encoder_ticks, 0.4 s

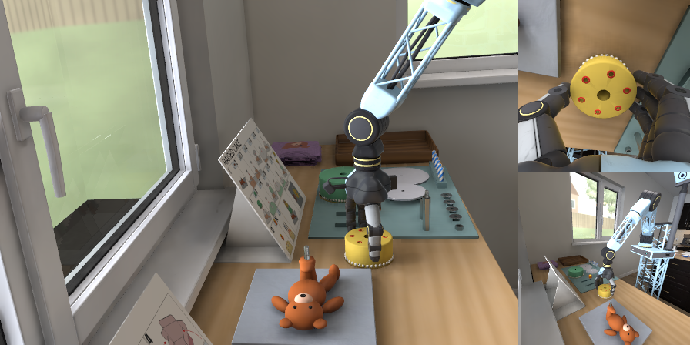R joints -47 53 -24 101 35 34 61, 650 328 829, 1 0 -100, 51 -86 1, 106, tips 0 -66 176, 30 57 178, 0 63 178, -30 56 178. Torso joints 557. Camera 235 1447 1398, 51 -81 -31, -86 -51 -9
1512,2649,1772,3194,2451,2433,2741,106,0,-66,176,30,57,178,0,63,178,-30,56,178,557

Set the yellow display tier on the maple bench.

1515,2653,1774,3193,2454,2433,2742,93,0,-67,176,30,58,178,0,64,177,-30,57,178,557
